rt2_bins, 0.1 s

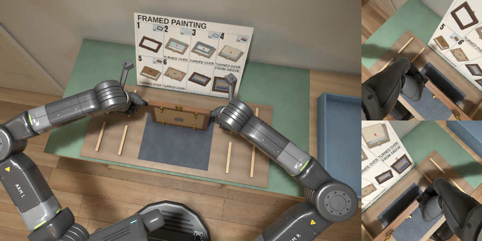R 532 -113 166, 11 64 -76, 35 -74 -58, 0, tips 21 44 81, 17 50 125, 6 44 75, -10 40 66, -22 38 60. L 530 119 167, 11 -65 -76, -35 -74 58, 0, tips 21 -44 80, 18 -46 124, 6 -44 74, -10 -40 66, -22 -38 60. Base. Camera 199 -82 1012, 33 8 -94, 18 -98 -2

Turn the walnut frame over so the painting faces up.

0 117 128 125 129 119 128 255 128 128 128 128 127 128 128 128 128 128 128 128 128 128 128 117 128 125 128 119 128 255 128 128 128 128 128 128 128 128 128 128 128 128 128 128 128 128 128 128
